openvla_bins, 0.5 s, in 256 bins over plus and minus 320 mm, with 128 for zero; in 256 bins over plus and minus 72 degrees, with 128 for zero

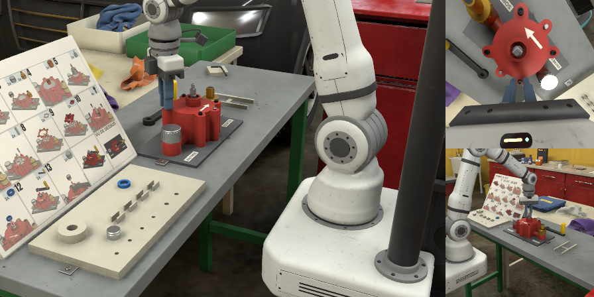R -132 -108 1295, -1 90 44, 45 40 -80, 16. Camera 558, 1 -90 -44

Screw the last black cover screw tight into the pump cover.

128 128 128 130 32 81 36
